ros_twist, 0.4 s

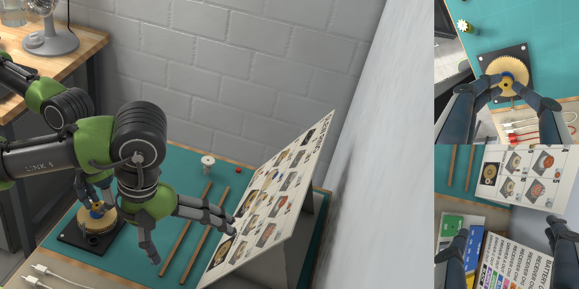R 640 -48 234, 59 19 -78, 75 23 62, 126, tips 0 -75 146, 12 74 147, -12 74 147. L 389 120 67, -3 4 -100, 91 -42 -4, 14, tips 0 17 146, 12 -15 146, -12 -13 146. Camera 736 -551 854, -11 77 -62, 97 23 11

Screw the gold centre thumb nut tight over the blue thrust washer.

right_twist: {linear: {x: 0.000, y: 0.000, z: 0.000}, angular: {x: 0.00, y: 0.00, z: 0.00}}
right_gripper: {position: 0.126}
right_thumb: {thumb_x: 0.000, thumb_y: 0.000, thumb_z: 0.000}
right_index: {index_x: 0.000, index_y: 0.000, index_z: 0.000}
right_middle: {middle_x: 0.000, middle_y: 0.000, middle_z: 0.000}
left_twist: {linear: {x: -0.001, y: -0.002, z: -0.005}, angular: {x: 0.00, y: 0.00, z: 0.00}}
left_gripper: {position: 0.000}
left_thumb: {thumb_x: 0.000, thumb_y: 0.000, thumb_z: 0.000}
left_index: {index_x: 0.000, index_y: 0.000, index_z: 0.000}
left_middle: {middle_x: 0.000, middle_y: 0.000, middle_z: 0.000}
